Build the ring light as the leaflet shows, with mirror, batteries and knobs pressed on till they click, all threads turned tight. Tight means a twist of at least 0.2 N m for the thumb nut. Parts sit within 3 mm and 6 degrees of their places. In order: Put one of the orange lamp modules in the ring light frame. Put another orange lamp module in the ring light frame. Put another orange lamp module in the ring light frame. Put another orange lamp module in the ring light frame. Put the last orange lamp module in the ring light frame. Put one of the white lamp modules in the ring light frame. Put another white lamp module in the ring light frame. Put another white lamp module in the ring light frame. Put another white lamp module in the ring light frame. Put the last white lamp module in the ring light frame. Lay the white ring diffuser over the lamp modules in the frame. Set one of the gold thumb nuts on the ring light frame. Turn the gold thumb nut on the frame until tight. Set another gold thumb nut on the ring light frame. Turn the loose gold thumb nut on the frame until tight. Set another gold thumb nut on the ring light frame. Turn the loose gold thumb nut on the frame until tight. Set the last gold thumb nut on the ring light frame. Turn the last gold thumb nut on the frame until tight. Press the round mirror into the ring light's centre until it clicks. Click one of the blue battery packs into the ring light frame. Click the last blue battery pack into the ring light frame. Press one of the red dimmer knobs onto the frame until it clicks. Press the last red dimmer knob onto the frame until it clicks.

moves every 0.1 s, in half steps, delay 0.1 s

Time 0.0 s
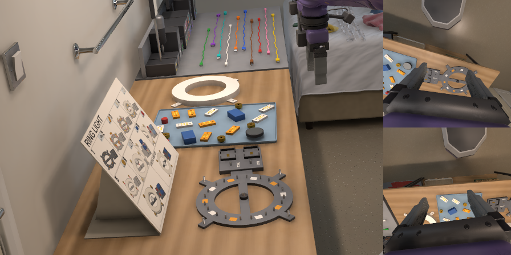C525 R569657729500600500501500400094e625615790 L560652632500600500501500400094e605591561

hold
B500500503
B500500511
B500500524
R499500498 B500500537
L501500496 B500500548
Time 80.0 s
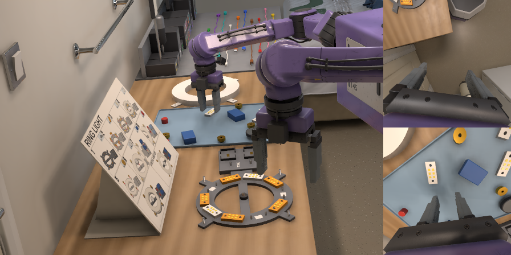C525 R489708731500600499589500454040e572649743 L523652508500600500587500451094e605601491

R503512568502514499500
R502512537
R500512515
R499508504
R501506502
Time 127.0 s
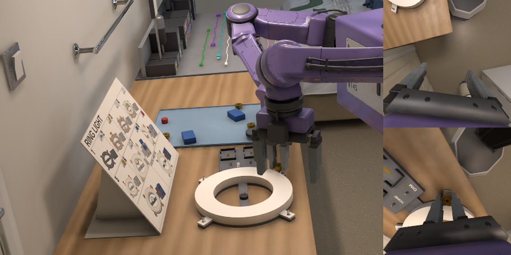C525 R532712625500600500588500452023e519630704 L523652508500600500587500451094e605601491

R500514500
hold
R500500500
hold
hold
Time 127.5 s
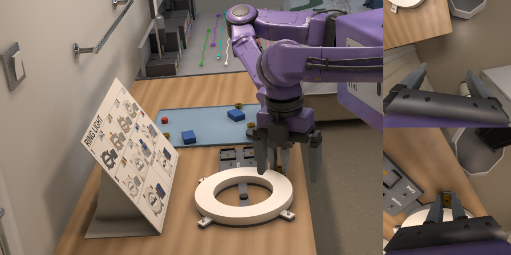C525 R532713625500600500588500452023e519631704 L523652508500600500587500451094e605601491

hold
hold
hold
R499500498499540503500
R497500499499580503500e499488498
R497500499499612503500
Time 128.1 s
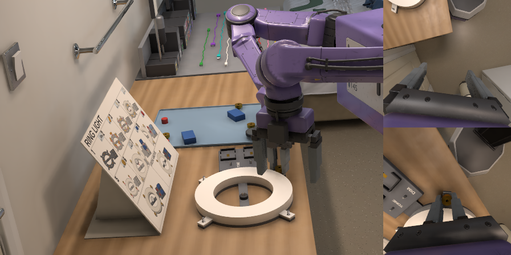C525 R532713625500600500582500443023e519631703 L523652508500600500587500451094e605601491

R497500499498614501510e501486496
R497500499500582500508
R500500500500540500500
R501490502500502500500
R500480500501474502500
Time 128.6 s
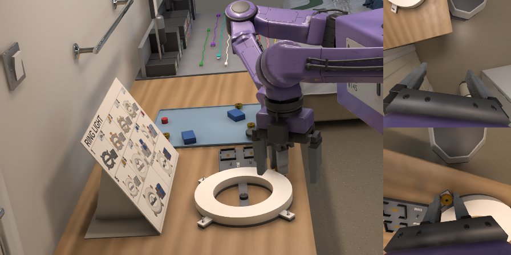C525 R531713625500600500535500406031e519628702 L523652508500600500587500451094e605601491

R500480500500436500500e504502511
R500488500500398500478e503514510
R502496499500374500500e502524512
R500500500500364500500
R500500500500360500500e501522510
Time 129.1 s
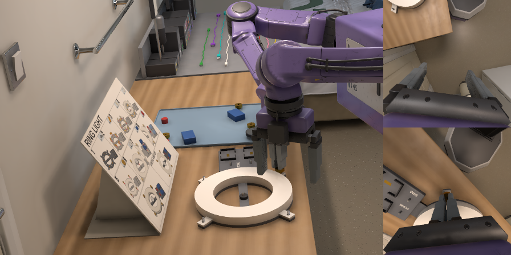C525 R532710625500600500588500452008e520629704 L523652508500600500587500451094e605601491

R500502500500368500500
R500508500500406500500
R500514500500456500500
R500512500500522500500e499510496
R500510500500574500500e499502496
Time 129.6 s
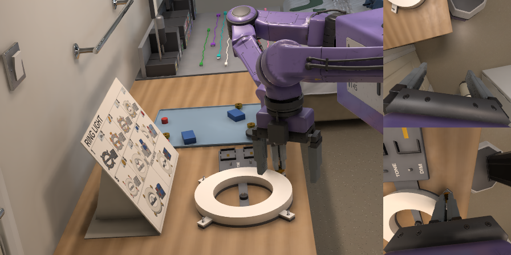C525 R531711625500600500600500510008e520632705 L523652508500600500587500451094e605601491

R500512500500606500500e498496492
R500512500500618500500e497490490
R500512500500620500500e497490490
R500512500498622501500e499488490
R500512500498622501500e499488490
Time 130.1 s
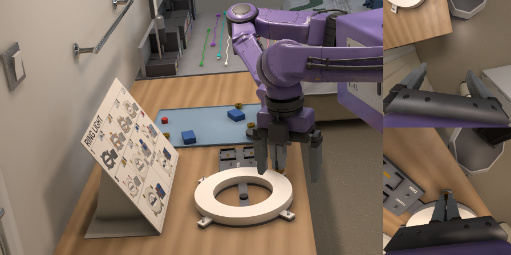C525 R531711625499600500579501439008e519630704 L524652508500600500587500451094e605601491

R499512498500622500500e496486489
R499512498500620500500e496488487
R499510498500620500500e496486489
R499510498498622501500e499486490
R499510498498616501500e499486490
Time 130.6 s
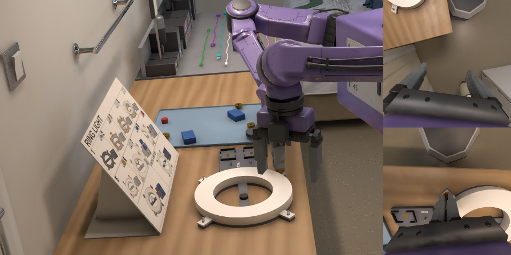C525 R531711625500600501504501400008e519626702 L524651508500600500587500451094e605601491

R499504498500582500500e499488492
R499498498500538500500
R499496496500474500500
R499496498498422501500e502512506
R502498499498386501500
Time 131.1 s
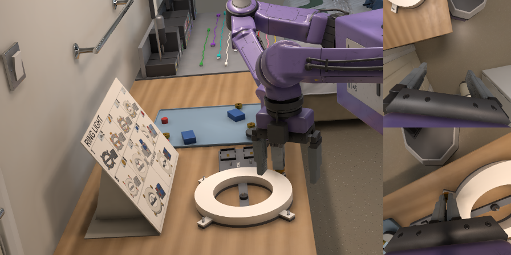C525 R531711625500600500480500402008e519624702 L523652508500600500587500451094e605601491

R501500502500374500500e500526513
R500500500500370500500
R500500500500370500500e501524508
R500500500500370500500
R500500500500370500500e501524510
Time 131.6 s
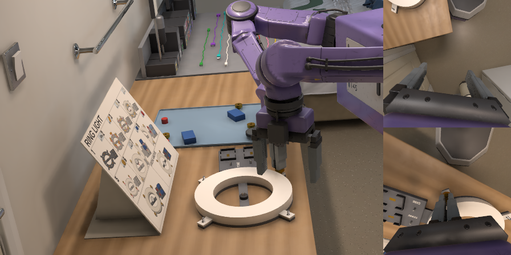C525 R531711625500600500568500426008e520629704 L523652508500600500587500451094e605601491

R500500500500370500500
R500500500500372500500e502528506
R500500500498372501500
R500502500500370500500
R500500500500370500500e501520504
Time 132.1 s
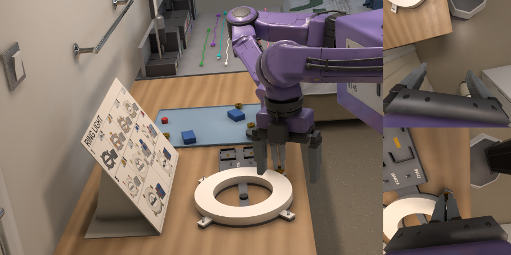C525 R531711625500600499600500503008e520633705 L523652508500600500587500451094e605602491

R500500500500370500500
R500500500500370500500
R500500500498370501500e502518506
R501500502498370501500
R501500502498370501500e504520507
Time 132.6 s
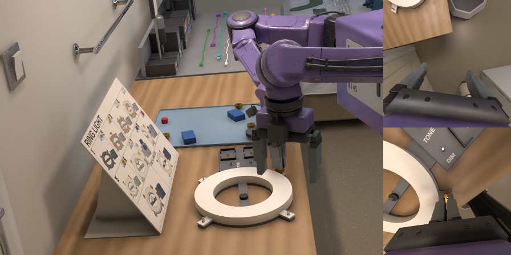C525 R531711625501600500555500584008e520636706 L523652508500600500587500451094e605602491

R501502502500370500500
R500502500500370500500e502522499
R500500500500370500500
R500500500500370500500e503524501
R500500500500370500500
